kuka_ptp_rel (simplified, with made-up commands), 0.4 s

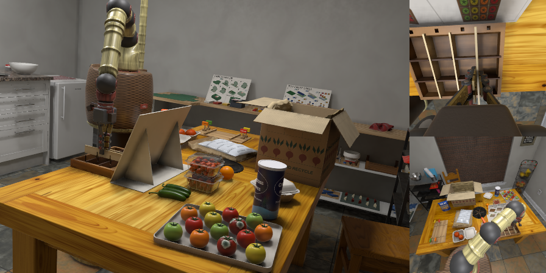R joints 50 65 10 69 0 36 -59, 484 -547 861, 0 0 -100, 15 -99 0, 4. Torso joints 409. Base. Camera 1622 -1582 1302, -52 83 -22, 83 55 11

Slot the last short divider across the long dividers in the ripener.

PTP_REL {A1 -0.08, A2 1.04, A3 0.01, A4 -0.88, A5 -0.02, A6 -0.07, A7 -0.40}
GRIP(0.0)
